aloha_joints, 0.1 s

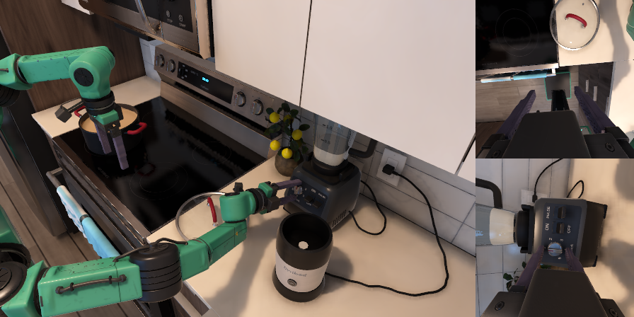R joints 91 36 -125 59 -1 -27 -151, 777 -277 128, 95 -14 -28, -28 0 -96, 44. L joints 142 17 -117 74 -41 98 -132, 392 13 304, 0 0 -100, 0 -100 0, 80. Torso joints 780. Camera 151 -705 824, 54 58 -61, 73 -69 -1
[2.483, 0.298, -2.038, 1.293, -0.720, 1.712, -2.295, 1.00, 1.586, 0.620, -2.178, 1.021, -0.017, -0.472, -2.636, 0.55, 0.780]

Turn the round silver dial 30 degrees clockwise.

[2.482, 0.299, -2.038, 1.292, -0.720, 1.712, -2.297, 1.00, 1.580, 0.608, -2.176, 0.997, -0.016, -0.460, -2.634, 0.55, 0.780]
